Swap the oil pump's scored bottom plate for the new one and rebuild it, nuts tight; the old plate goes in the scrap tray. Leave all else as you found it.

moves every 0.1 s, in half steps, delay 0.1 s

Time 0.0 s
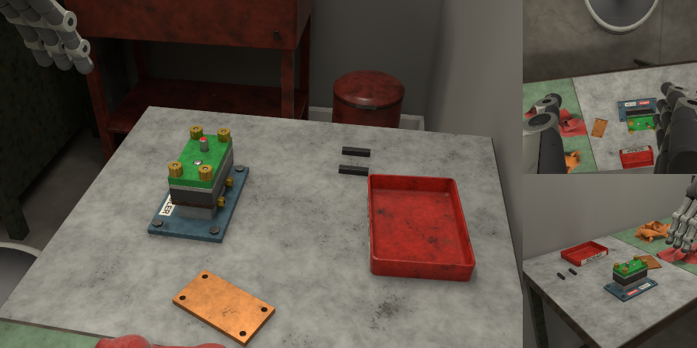C537 R432572394500600500538500592152t500408676i530590678m500590678r470590678e359449434

hold
B504500501
B515500503
B529500506
B542500509
B551501511
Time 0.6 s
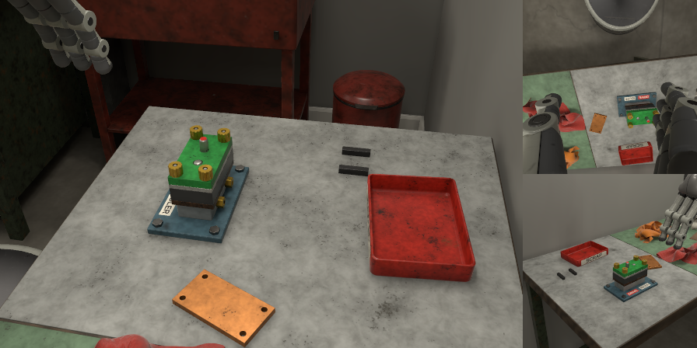C537 R441572392500600500537500593152t500408676i530590678m500590678r470590678e365449432

B556501513
B558501512
B556501511
B550500509
B540500507
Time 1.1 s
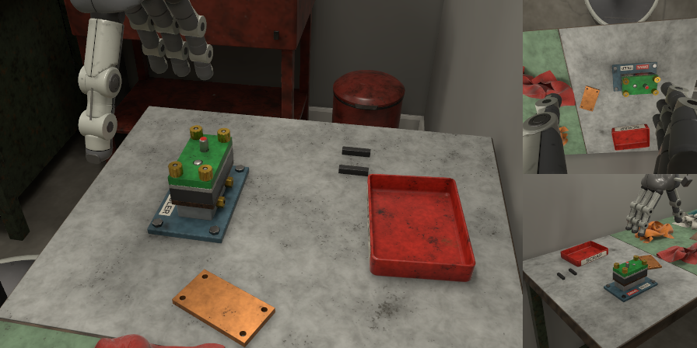C537 R473572387500600500532500595152t500408676i530590678m500590678r470590678e395449424

B528500507
B515500504
hold
hold
hold
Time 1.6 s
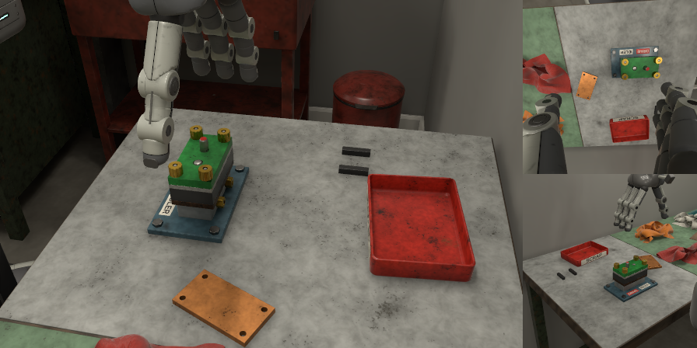C537 R483572385500600500531500595152t500408676i530590678m500590678r470590678e409449420

hold
hold
hold
hold
Ri500507497r500507497
Ri500517491r500517491
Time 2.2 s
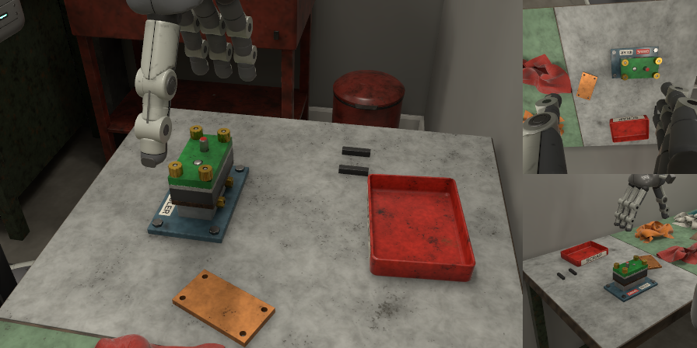C537 R483572385500600500531500595152t500408676i530590678m500590678r470590678e408449420

Ri500523487r500523487
Ri500522486r500522486
Ri500516489r500516489
Ri500511492r500511492
Ri500507494r500507494
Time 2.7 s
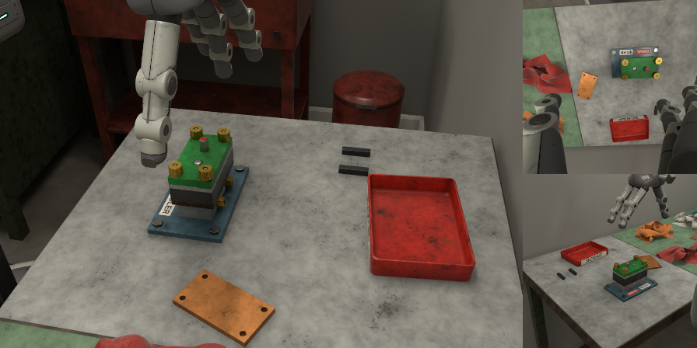C537 R483572385500600500531500595152t500407676i530617663m500590678r470617663e408449420

hold
R500500500500510500500t500505500m500495500
R501500504500546500500t500512500m500488500
R499500506500580500500t500511500m500489500
R500502508500596500500t500510499m500490499
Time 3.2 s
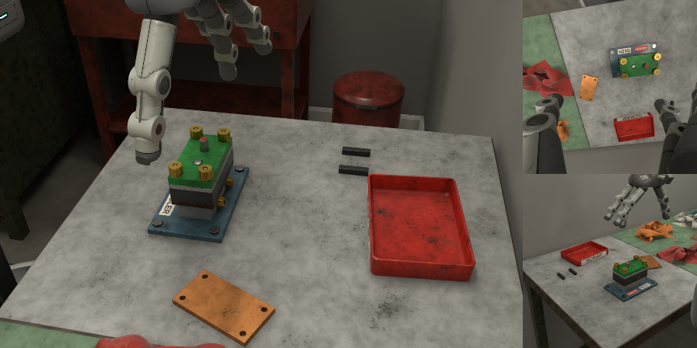C537 R483572386500600500546500589147t500413677i530624657m500584679r470624657e409449421

R500502508500598500500t500508499m500490499
R500502508500596500500t500507500m500489500
R500502508500596500500t500507500m500488500
R500504508500598500500t500507500m500488500
R499504506500596500500t500507500m500488500
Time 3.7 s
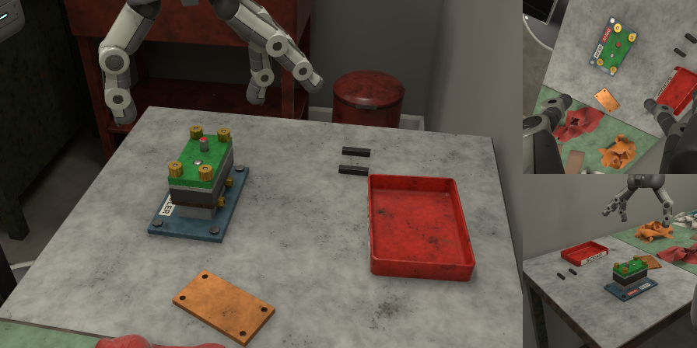C537 R483573388500600500599500515117t500426676i530624657m500566678r470624657e410449425

R499504506500596500500t500508499m500488500
R500506508500596500500t500508499m500488500
R500506508500596500500t500509500m500488500
R500506508500596500500t500509500m500488500
R499506506500596498500t500510500m500488500
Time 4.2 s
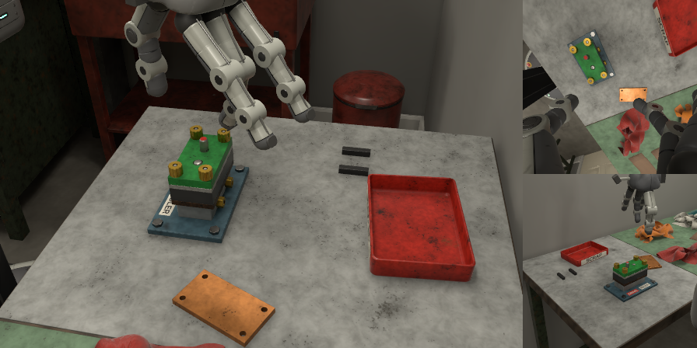C537 R483574390500600500570500428087t500437676i530624657m500548678r470624657e412449428

R499508506500598498500t500510500m500488500
R500508508500596500500t500510500m500488500
R500510508500596500500t500512500m500488500
R500510508500600500500t500512500m500489500
R499510506500602500500t500512500m500495500
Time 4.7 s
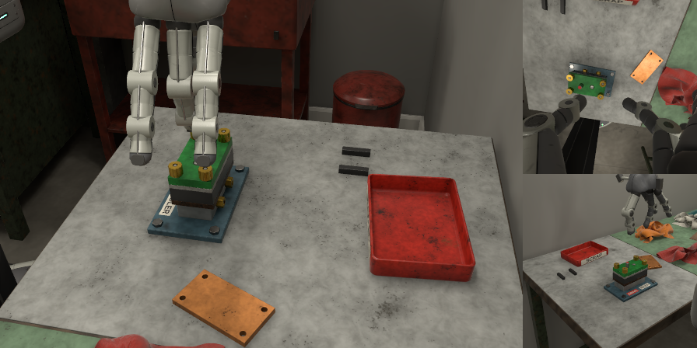C537 R483577392500600500483500401055t500451676i530624657m500530678r470624657e414450433

R499510506500600500500t500512500m500496500
R500512508500600500500t500512500e519508529
R500514508500602500500t500512500
R500514508500604500500t500501499m500497499
R499514506500608500500t500510497i500498502m500483494r500498502
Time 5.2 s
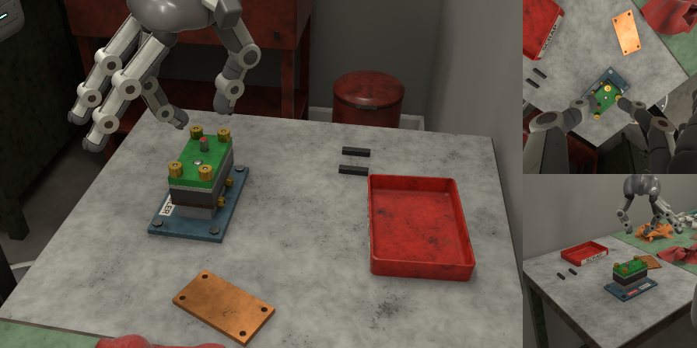C537 R483580394500600500408500461031t500468676i530624657m500523678r470624657e418452440

R500516508500610500500t500505500i500501500m500500501r500501500
R500518510500610500500t500503501i500501500m500504502r500501500
R500518508500610500500t500502501
R499514504500584500500
R498506502500538500500
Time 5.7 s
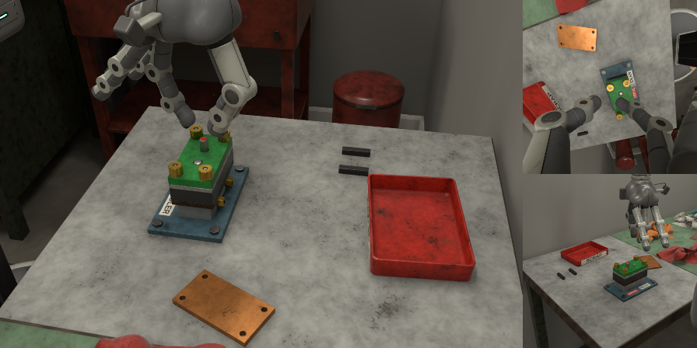C537 R483584396500600500421500562023t500474676i530625656m500520678r470625656e425456450

Rm500501500
R500500500500500500500
R500500500
hold
hold
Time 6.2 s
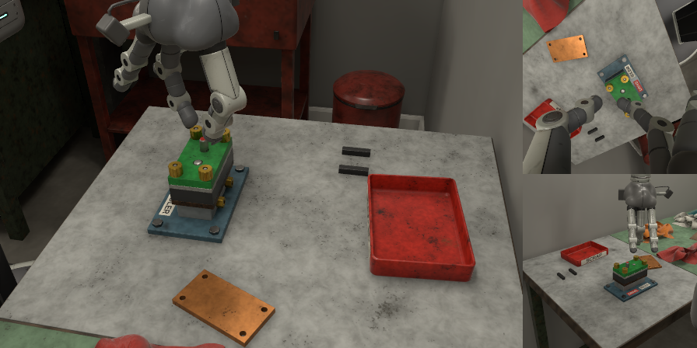C537 R483585397500600500433500575023t500476676i530624658m500522678r470624658e426457453

hold
R500516500e515512511
R500532500e529526520
R500544500e538532522
R500548500e539534520
R498544498
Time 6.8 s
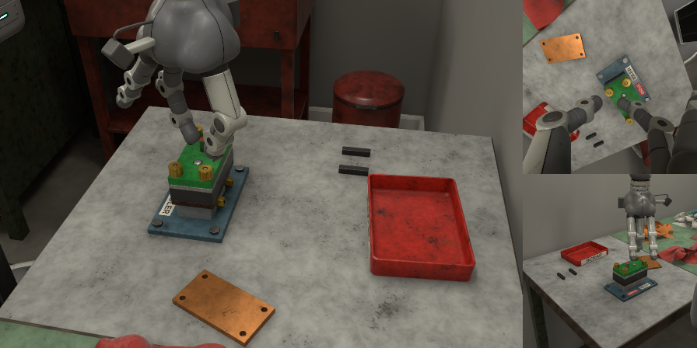C537 R483593397500600500433500574023t500476676i530624658m500522678r470624658e432462456

R500536498
R500526500500500500500
R500518500
R500510500
hold
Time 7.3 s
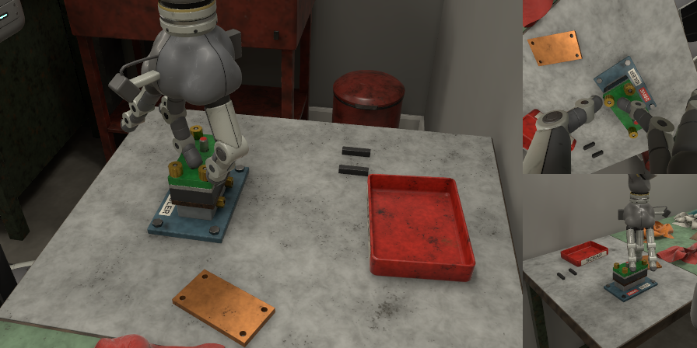C537 R483601397500600500433500575023t500476676i530624658m500522678r470624658e438468457

hold
hold
Rt500504500m500494499
hold
Rt500504500m500495500
R500500500500492500500t500501500m500499500
